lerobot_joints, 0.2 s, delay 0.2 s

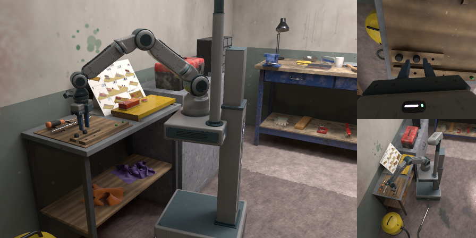R joints -43 44 0 80 0 56 46, 497 413 908, -1 0 -100, -4 -100 0, 34. Torso joints 504. Base. Camera -361 1606 1433, 29 -90 -33, -95 -31 0
{"j1.pos": -43.0, "j2.pos": 44.5, "j3.pos": 0.5, "j4.pos": 80.1, "j5.pos": -0.2, "j6.pos": 56.0, "j7.pos": 45.9, "grip.pos": 31, "t1.pos": 504.2, "forward.pos": 0.0, "left.pos": 0.0, "turn_left.pos": 0.0}

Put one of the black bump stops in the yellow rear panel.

{"j1.pos": -43.0, "j2.pos": 46.0, "j3.pos": 0.5, "j4.pos": 80.6, "j5.pos": -0.2, "j6.pos": 53.9, "j7.pos": 45.9, "grip.pos": 31, "t1.pos": 504.2, "forward.pos": 0.0, "left.pos": 0.0, "turn_left.pos": 0.0}
